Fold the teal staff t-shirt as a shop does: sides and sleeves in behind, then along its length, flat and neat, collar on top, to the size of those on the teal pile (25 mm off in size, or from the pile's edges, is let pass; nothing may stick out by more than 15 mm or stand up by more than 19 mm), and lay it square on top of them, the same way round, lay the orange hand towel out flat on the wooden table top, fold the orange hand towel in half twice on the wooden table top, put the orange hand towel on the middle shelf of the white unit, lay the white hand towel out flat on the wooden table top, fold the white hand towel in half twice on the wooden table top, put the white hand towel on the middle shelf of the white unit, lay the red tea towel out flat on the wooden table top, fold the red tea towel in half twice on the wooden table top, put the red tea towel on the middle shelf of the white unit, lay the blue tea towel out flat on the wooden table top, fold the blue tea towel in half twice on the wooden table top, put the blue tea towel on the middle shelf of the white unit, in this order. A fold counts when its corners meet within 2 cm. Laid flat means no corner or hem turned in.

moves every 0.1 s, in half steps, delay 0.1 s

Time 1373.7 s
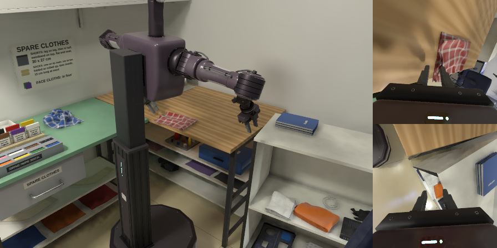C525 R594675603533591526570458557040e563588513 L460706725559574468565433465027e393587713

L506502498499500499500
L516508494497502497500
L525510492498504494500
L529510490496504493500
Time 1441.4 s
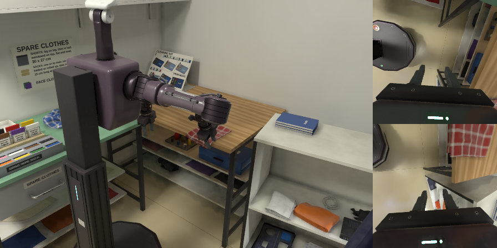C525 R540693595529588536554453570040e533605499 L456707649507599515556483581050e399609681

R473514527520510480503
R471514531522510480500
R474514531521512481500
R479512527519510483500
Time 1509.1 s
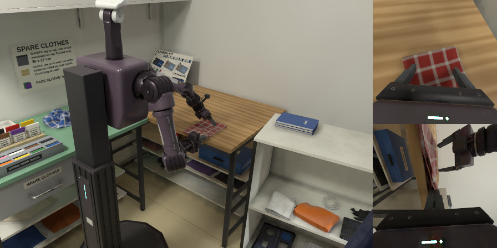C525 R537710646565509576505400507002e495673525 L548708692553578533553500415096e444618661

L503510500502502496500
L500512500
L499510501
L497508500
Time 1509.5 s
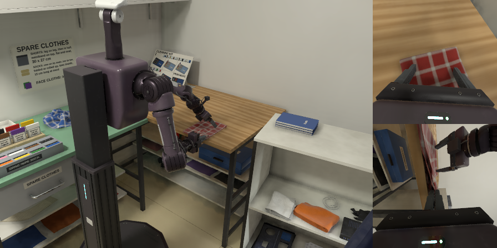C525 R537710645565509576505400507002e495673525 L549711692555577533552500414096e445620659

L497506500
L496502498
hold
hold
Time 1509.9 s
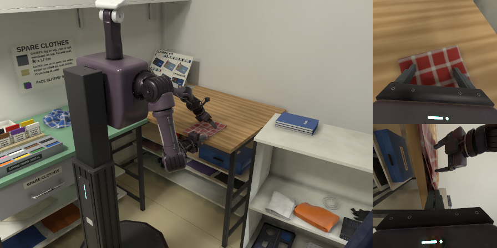C525 R537710646565509576505400507002e495673525 L549712692555577533552500414096e445621659

hold
R499498501 L499498501
R500498503 L500498503
R502498506 L501498504501500499500
R505498509 L504498507
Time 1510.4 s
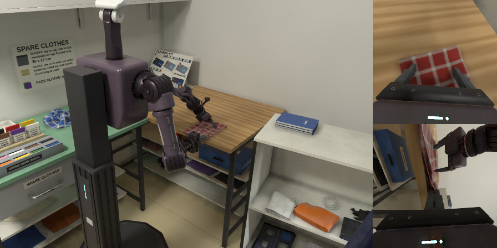C525 R538710647565509576505400507002e496673526 L550712693555576534552500414096e446622658

R505500509 L505498509500500497500
R507500507 L504498507
R505498509 L502498506501500499500
R505498509 L502496509503500497500
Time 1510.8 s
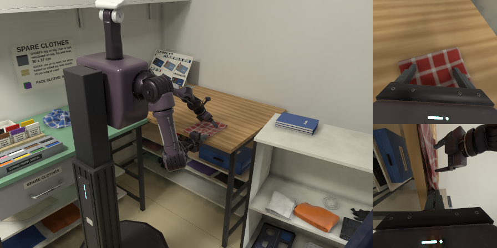C525 R539710648565509576505400507002e496674528 L551712695556576534552500414096e447623655

R505500509 L502496509
R504500507 L502498509
R502498506 L501498504
R501498504 L500498503501500499500
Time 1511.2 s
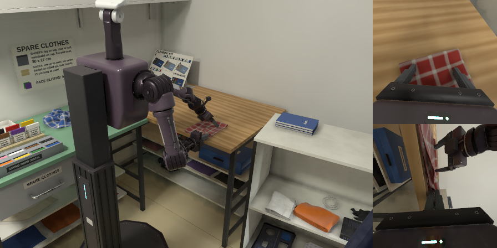C525 R541711650565509576505400507002e496674529 L553712697557575535552500414096e448625653

R500498503
hold
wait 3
R499496499500500500514
hold
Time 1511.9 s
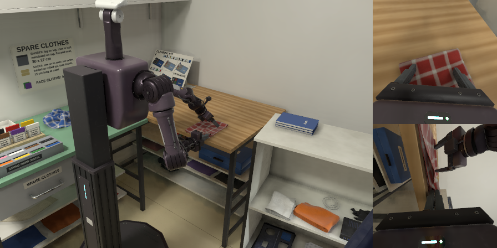C525 R541710650565509576505400507002e497674530 L553712697557574535552500414096e449625652

R499492501
R499490501
R497498500500500500500
hold
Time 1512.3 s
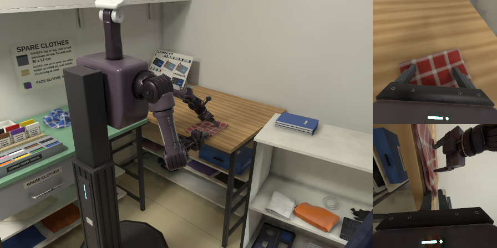C525 R541709651565509576505400507016e497674529 L553712697557574535552500414096e449625652

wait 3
R497498497
R495498494
R493498493
R491498492
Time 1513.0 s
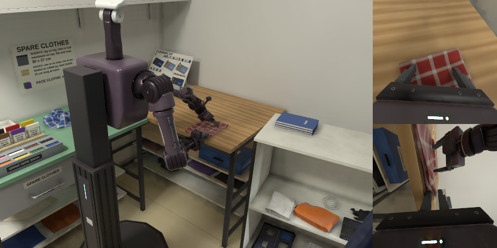C525 R540709650565509576505400507016e497674528 L553712697557574535552500414096e449625652

R489498491
R488498489500500500503
R489498488496500504500
R491496490491500508507
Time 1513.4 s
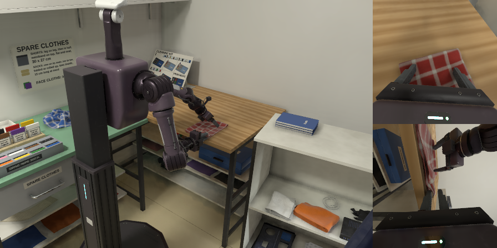C525 R538709648565509575506400507016e496673526 L553712697557574535552500414096e449625652

R492494491485500513500
R489490491479500516505e518492484
R489486491478500517500
R488484492479500519500
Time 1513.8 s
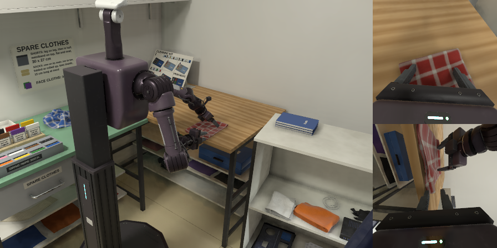C525 R537708646563526573516403520028e499672522 L553712697557574535552500414096e449625652

R491486492482500516500
R493488495488500511500
R495492497494500505500
R496496498499500501503
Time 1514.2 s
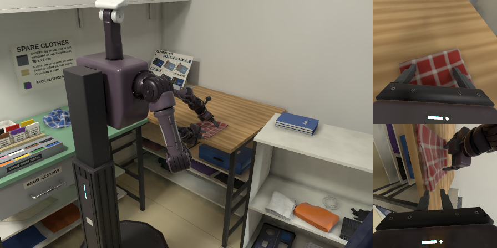C525 R535705644560540569526408531028e500671520 L553712697557574535552500414096e449625652

hold
hold
hold
hold
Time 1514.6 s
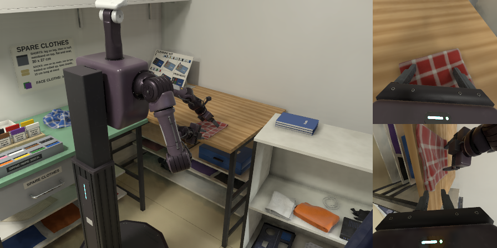C525 R535705644560540569526409531031e500671520 L553712697557574535552500414096e449625652

hold
L496494498
L496492498
L494486500
L494482500
R497498500 L494478500500498497500
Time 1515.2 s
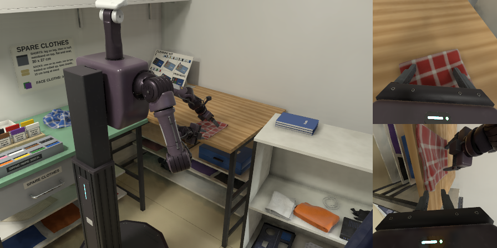C525 R535705644560540569526409531031e500671520 L553710697557574535552501415096e448623654

L496476498500496497500
L499474501502492496500
L501472501503492495500
L502466506503492495500
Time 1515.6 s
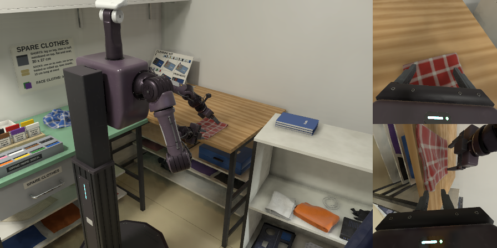C525 R535705644560540569526409531031e500671520 L553706697557572538555500417096e447620657

L502466509503492495500
L501470507503492497500
L500478506501494499500
L500486503
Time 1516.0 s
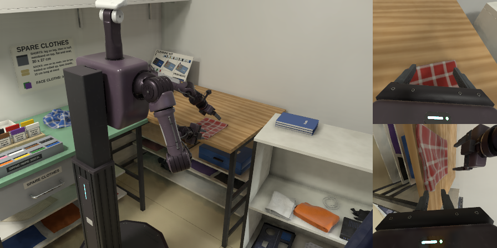C525 R535705644560540569526409531031e500671520 L555699699557570543560500420096e447617658

L497494500
L496498498501500499500
hold
hold
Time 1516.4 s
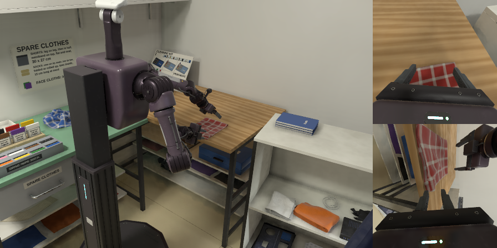C525 R535705644560540569526409531031e500671520 L555698699557569544561500420096e447617658

hold
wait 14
R488498492500502497503 L488502489499502501500
R475498484503506495509 L479508476496504504500
R460500479509510492500 L468514464495506507500e482504522
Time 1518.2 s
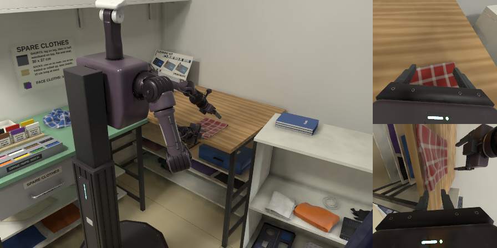C525 R534705643561539569525408530031e498671520 L553699698557570543560500420096e445616660

R452500476510510491515 L463520458494508508500e477502523
R455502476511512488500 L464522460492508509500
R459502481511512488505 L469518466494508511500
R463504485510512491500 L478518472495508510500
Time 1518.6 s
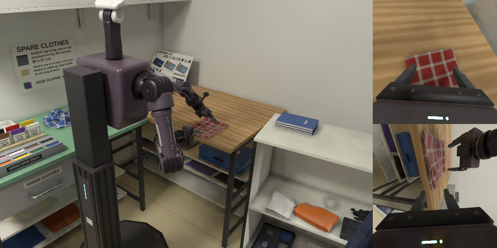C525 R523706638570528566520404520051e489674520 L546704688554577535555500416096e441616665

R467504490510512491500 L483516481495506507500
R466510492508512491500 L485514486496502504500
R466518495508512491504 L487510488497500503500
R469522498508512491500 L489510488
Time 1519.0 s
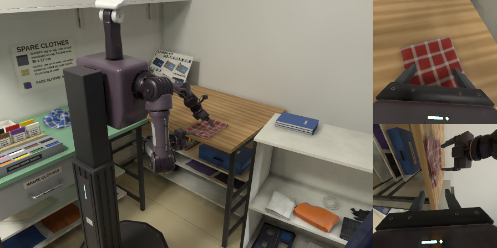C525 R517708636576520561515402513055e480676525 L543707685552579532552500415096e440616665

R473522500506512492500e451506538 L492510491500500503500
R480518502506510492500e450502537 L495510494498500504500
R486516502505510493500e455500534 L496508496
R489512502502508496500e464498529 L497508497
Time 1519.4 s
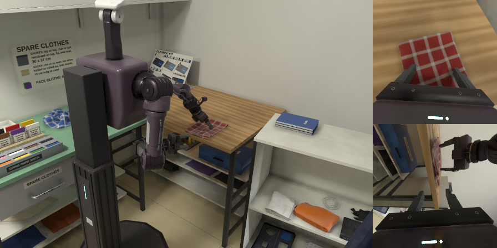C525 R512713636582512556509401507055e469676533 L542710684550581531552500415096e441617665

R491508502501506499500e470498521 L499508499
R497506500e478498514 L499506499
R499504499500502500500e484498509 L497504497
Re490500506
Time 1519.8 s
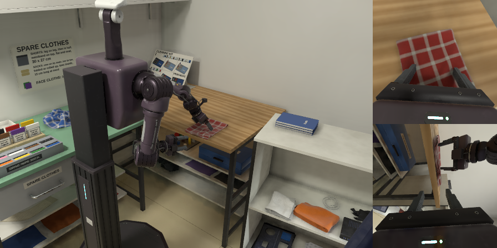C525 R511715637585510552509401505055e464675535 L542712684550581531552500415096e441618664

L499500499
hold
hold
hold
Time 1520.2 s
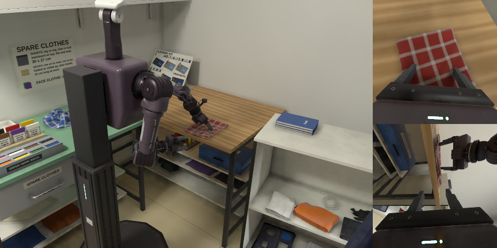C525 R511715637585510552509401506055e464675535 L542712684550581531552500415096e441619664

hold
hold
R501498499
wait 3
L498498494
L495498488
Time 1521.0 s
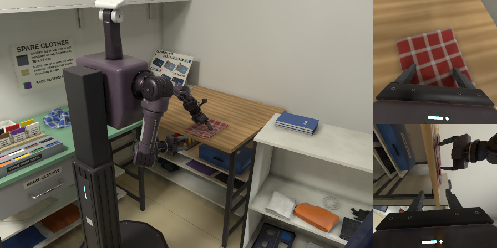C525 R511715637585510552509401506055e464675535 L542712683550581531552500415096e441619664

L493498480
L492498475499500501500
L492498475
L491498478
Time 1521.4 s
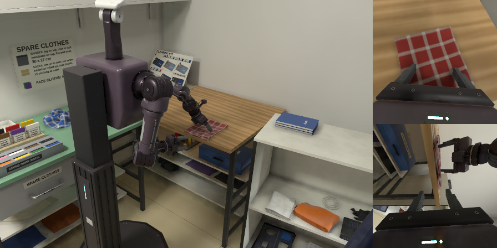C525 R511715637585510552509401506055e464675535 L541712679550581530552500415096e440618665

L490498477500500503500
L490498477
L492498475
L490500477499500501500
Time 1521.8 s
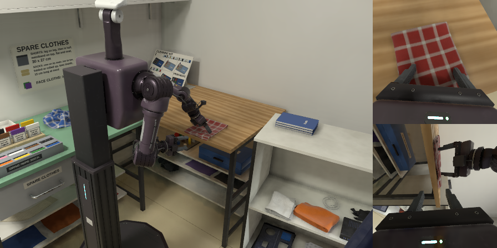C525 R511715637585510552509401506055e464675535 L539712674549582530552500415096e440618665

L492500475
L492500475
L493498480
L494498484499500501500
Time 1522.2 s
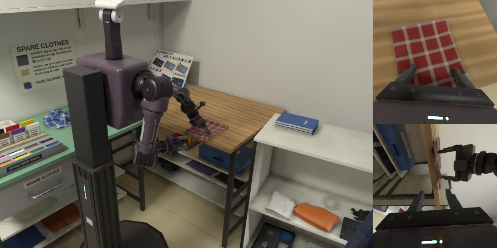C525 R511715637585510552509401506055e464675535 L537712669548582530552500415096e439618666

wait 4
L499500499
hold
hold
L497500497
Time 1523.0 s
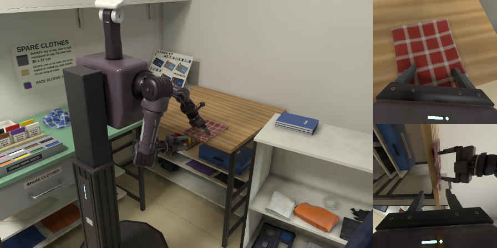C525 R511715637585510552509401506055e464675535 L537712668548583529552500415096e440618665

hold
L498500494
L496500490
L494500487500500503500
L492500485
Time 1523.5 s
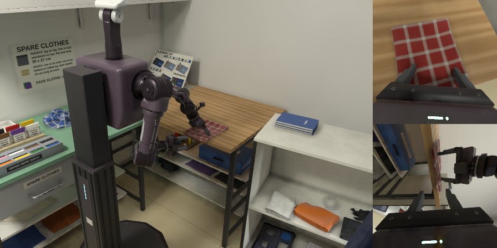C525 R511715637585510552509401506055e464675535 L536712667547583529552500415096e440618665

L493500483
L490500482
L490500482
L493500483
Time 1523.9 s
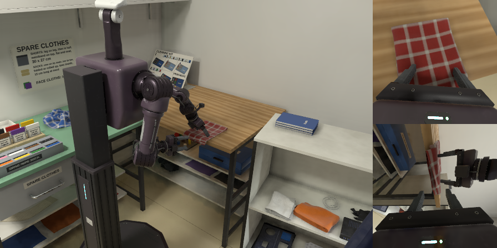C525 R511715637585510552509401506055e464675535 L535712663547583529552500415095e439618666

L494500487
L495500491499502501500
L497500497
hold
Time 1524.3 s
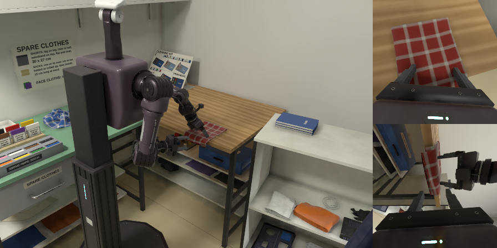C525 R511715637585510552509401506055e464675535 L534712662547584528552500414096e439618666

hold
hold
hold
hold
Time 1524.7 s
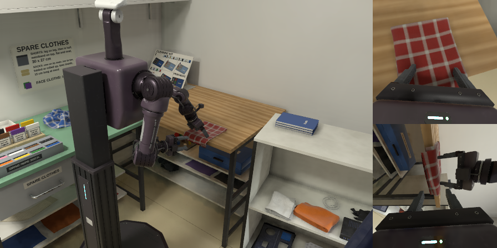C525 R511715637585510552509401506055e464675535 L534712662547584528552500414096e439618666

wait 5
R504502504 L500500500
R511504509500502497500 L501500501
R516506515503500495500 L503500503
R520506520504500496500 L505500506
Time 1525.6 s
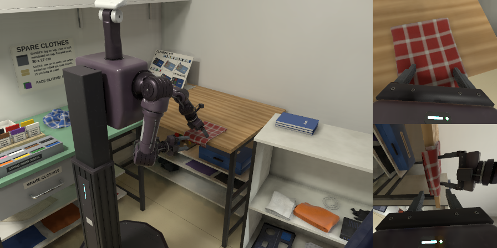C525 R514716639585508552507400505055e464676538 L535712662547584528552500414096e439618666

R524506521503500495500 L505500506
R521506521503500495500 L504500507
R517506517 L502500506
R512504511501500499500 L501500504
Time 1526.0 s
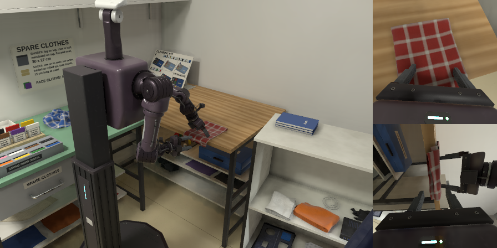C525 R519717644585504552503400502055e466676545 L536712663547584528552500414096e440618665

R505502503 L501500501
hold
R500498500
hold
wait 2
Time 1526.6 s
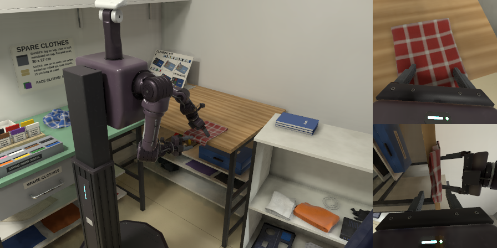C525 R519718644585504552503400502055e466676546 L536712664547584528552500414096e440618665

R507498505
R516498509
R525498516
R529500517
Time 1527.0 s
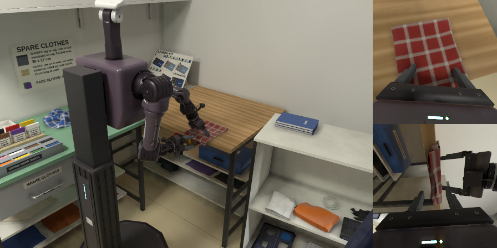C525 R524718647585504552503400502055e468676547 L536712664547584528552500414096e440618665

R527498516
R522498513500500500497
R515496508
R510496505
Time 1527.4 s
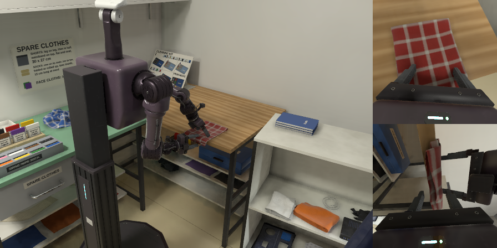C525 R528717650585504552503400502055e470676550 L536712664547584528552500414096e440618665

R504490502
R500486500500500500480
R497486497
R497486497501500499483
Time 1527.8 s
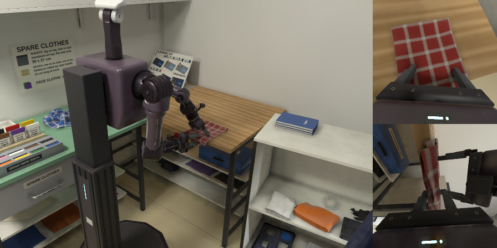C525 R528715650585504552503400502025e471676549 L536712664547584528552500414096e440618665

R496488496
R495490497500500500494
R495492497
R497494497
